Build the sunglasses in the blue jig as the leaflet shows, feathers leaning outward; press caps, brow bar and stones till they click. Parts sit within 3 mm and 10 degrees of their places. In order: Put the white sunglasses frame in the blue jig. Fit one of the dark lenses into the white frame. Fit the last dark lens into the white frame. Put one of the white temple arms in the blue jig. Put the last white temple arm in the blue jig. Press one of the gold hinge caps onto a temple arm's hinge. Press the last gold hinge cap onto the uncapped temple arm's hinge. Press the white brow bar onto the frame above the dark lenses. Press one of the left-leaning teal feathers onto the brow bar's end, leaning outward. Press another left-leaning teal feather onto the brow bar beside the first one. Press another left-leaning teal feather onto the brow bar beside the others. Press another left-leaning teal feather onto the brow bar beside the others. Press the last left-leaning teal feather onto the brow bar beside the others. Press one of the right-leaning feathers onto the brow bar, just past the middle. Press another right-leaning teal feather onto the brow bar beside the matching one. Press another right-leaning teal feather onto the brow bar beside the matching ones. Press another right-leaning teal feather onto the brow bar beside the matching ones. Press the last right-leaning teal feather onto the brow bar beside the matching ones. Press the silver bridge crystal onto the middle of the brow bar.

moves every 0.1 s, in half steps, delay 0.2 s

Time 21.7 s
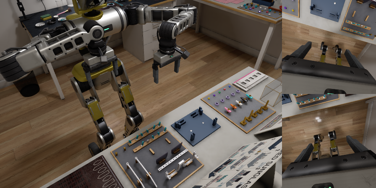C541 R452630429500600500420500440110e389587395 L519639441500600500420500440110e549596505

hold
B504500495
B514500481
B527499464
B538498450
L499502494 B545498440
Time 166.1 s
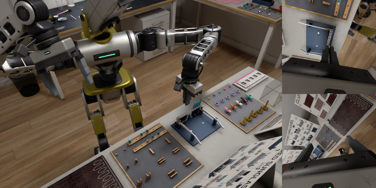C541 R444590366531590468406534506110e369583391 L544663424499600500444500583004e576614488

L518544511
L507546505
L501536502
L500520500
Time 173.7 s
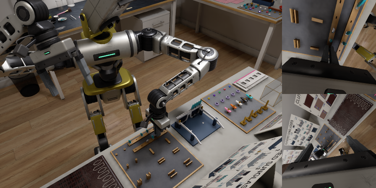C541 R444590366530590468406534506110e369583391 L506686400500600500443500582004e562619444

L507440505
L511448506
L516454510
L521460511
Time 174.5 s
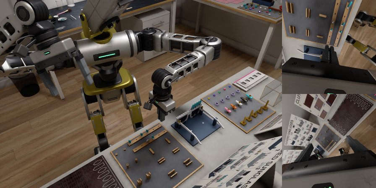C541 R444590366530590468406534506110e369583391 L512665404500600500443500582004e567609453

L549490529
L556494533
L565498541502500499500
L571502544
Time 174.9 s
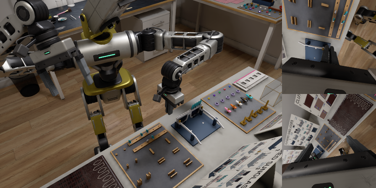C541 R444590366531590468406534506110e369583391 L522662410499600500444500583004e572610465

L561508539502502499500
L548516530
L531530520
L520544514
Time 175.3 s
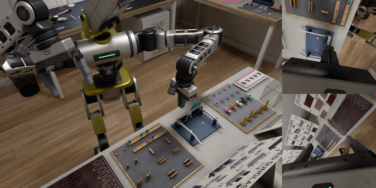C541 R444590366531590468406534506110e369583391 L536663419500600501444499583004e575613480

L512542508
L507532505e501502510
L504518502
hold
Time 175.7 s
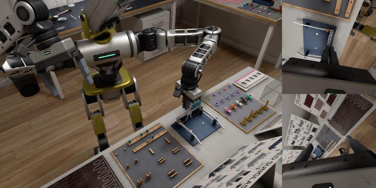C541 R444590366530590468406534506110e369583391 L540672421500600501444499583004e576615484

hold
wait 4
L500502500
L500506500
L500508500
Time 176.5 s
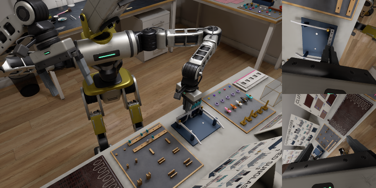C541 R444590366530590468406534506110e369583391 L541673421500600501444499583004e576615484

L500510500
L500510500
L500510500
L500510500
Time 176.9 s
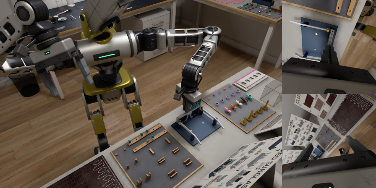C541 R444590366530590468406534506110e369583391 L541675422500600501444499583004e576615484

L498510501
L500514500
L500518500
L498520501
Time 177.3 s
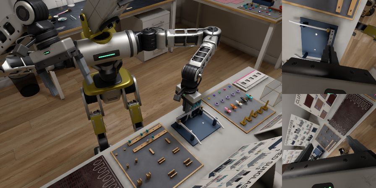C541 R444590366531590468406534506110e369583391 L541675421501600501444500583004e576615484

hold
L498518501500500503500
hold
hold
L498510501500500503510
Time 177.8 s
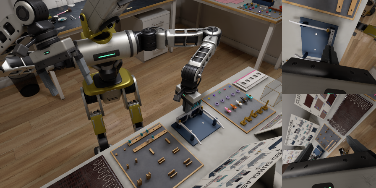C541 R444590367531590468406534506110e369583391 L541676421501600501444500583004e576616484

L498502501
L500494500
L500494500500500500500
hold
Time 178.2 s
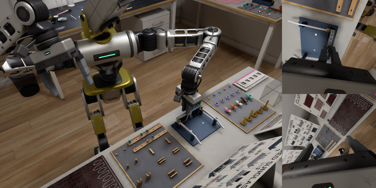C541 R444590366530590468406534506110e369583391 L541676422500600501444499583014e576616484

hold
hold
hold
L500480500
L500462500
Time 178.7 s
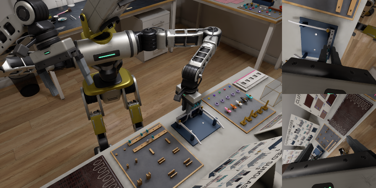C541 R444590366530590468406534506110e369583391 L541676422500600501444499583014e576616484

L495452497
L488452495
L476460491
L465472488
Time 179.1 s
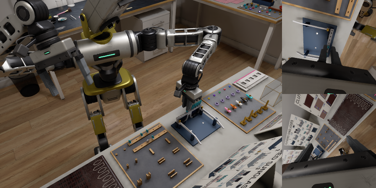C541 R444590366530590468406534506110e369583391 L540667421500600501444499583014e576613483

L449486481
L434496476500498500503e489486435
L416500468e481482418
L403500463498500501503e468482403
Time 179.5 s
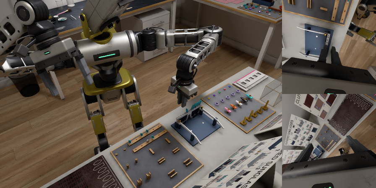C541 R444590366530590468406534506110e369583391 L531662418500600501444499583014e574611473

L398500462498500501500
L403500465
L420502469
L438506475
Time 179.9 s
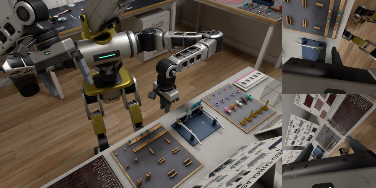C541 R444590366530590468406534506110e369583391 L510662410500600500443500582018e566608451

L453516483498498501500
L464526486
L475538490500500500500
L485548495
